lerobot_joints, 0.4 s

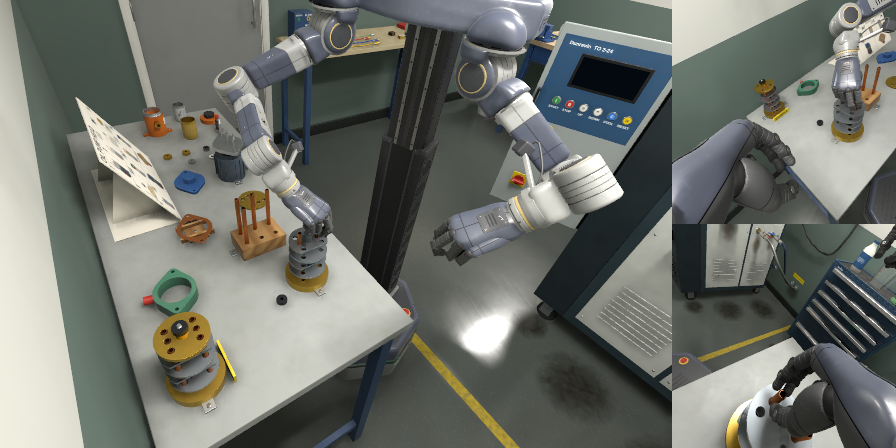R joints 27 62 -92 79 99 -66 -53, 400 8 988, -18 -2 -98, -18 98 1, 14, tips 15 32 124, 24 61 126, 7 62 125, -10 42 61, -22 41 55. L joints 78 62 -60 89 96 -95 -27, 422 330 1150, -22 -27 -94, -77 64 -1, 16, tips 15 -32 124, 24 -62 126, 7 -63 125, -10 -40 66, -21 -39 59. Torso joints 735. Base. Camera 958 414 1613, -64 -40 -66, -59 81 8
{"right_j1.pos": 27.1, "right_j2.pos": 62.1, "right_j3.pos": -91.7, "right_j4.pos": 78.8, "right_j5.pos": 98.9, "right_j6.pos": -66.3, "right_j7.pos": -53.1, "right_grip.pos": 15, "right_thumb_x.pos": 15.1, "right_thumb_y.pos": 32.4, "right_thumb_z.pos": 124.3, "right_index_x.pos": 24.3, "right_index_y.pos": 61.3, "right_index_z.pos": 125.5, "right_middle_x.pos": 6.7, "right_middle_y.pos": 61.8, "right_middle_z.pos": 125.0, "right_ring_x.pos": -9.7, "right_ring_y.pos": 41.7, "right_ring_z.pos": 60.6, "right_little_x.pos": -21.8, "right_little_y.pos": 40.5, "right_little_z.pos": 54.7, "left_j1.pos": 77.7, "left_j2.pos": 61.5, "left_j3.pos": -60.4, "left_j4.pos": 89.0, "left_j5.pos": 95.9, "left_j6.pos": -95.3, "left_j7.pos": -26.7, "left_grip.pos": 16, "left_thumb_x.pos": 14.8, "left_thumb_y.pos": -31.7, "left_thumb_z.pos": 124.5, "left_index_x.pos": 24.2, "left_index_y.pos": -62.3, "left_index_z.pos": 125.8, "left_middle_x.pos": 6.8, "left_middle_y.pos": -62.6, "left_middle_z.pos": 124.8, "left_ring_x.pos": -9.6, "left_ring_y.pos": -40.3, "left_ring_z.pos": 65.9, "left_little_x.pos": -21.2, "left_little_y.pos": -39.1, "left_little_z.pos": 59.3, "t1.pos": 734.7, "forward.pos": 0.0, "left.pos": 0.0, "turn_left.pos": 0.0}

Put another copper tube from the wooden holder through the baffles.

{"right_j1.pos": 27.7, "right_j2.pos": 63.9, "right_j3.pos": -90.1, "right_j4.pos": 80.7, "right_j5.pos": 99.5, "right_j6.pos": -67.8, "right_j7.pos": -50.6, "right_grip.pos": 18, "right_thumb_x.pos": 15.1, "right_thumb_y.pos": 30.5, "right_thumb_z.pos": 124.3, "right_index_x.pos": 23.3, "right_index_y.pos": 63.0, "right_index_z.pos": 125.5, "right_middle_x.pos": 6.7, "right_middle_y.pos": 63.0, "right_middle_z.pos": 125.0, "right_ring_x.pos": -9.7, "right_ring_y.pos": 40.0, "right_ring_z.pos": 64.2, "right_little_x.pos": -21.8, "right_little_y.pos": 40.6, "right_little_z.pos": 57.4, "left_j1.pos": 77.7, "left_j2.pos": 61.5, "left_j3.pos": -60.4, "left_j4.pos": 89.0, "left_j5.pos": 95.9, "left_j6.pos": -95.3, "left_j7.pos": -26.7, "left_grip.pos": 17, "left_thumb_x.pos": 14.9, "left_thumb_y.pos": -31.8, "left_thumb_z.pos": 124.5, "left_index_x.pos": 24.2, "left_index_y.pos": -62.2, "left_index_z.pos": 125.8, "left_middle_x.pos": 6.6, "left_middle_y.pos": -63.2, "left_middle_z.pos": 124.8, "left_ring_x.pos": -9.6, "left_ring_y.pos": -40.5, "left_ring_z.pos": 65.9, "left_little_x.pos": -21.0, "left_little_y.pos": -39.1, "left_little_z.pos": 59.3, "t1.pos": 734.8, "forward.pos": 0.0, "left.pos": 0.0, "turn_left.pos": 0.0}
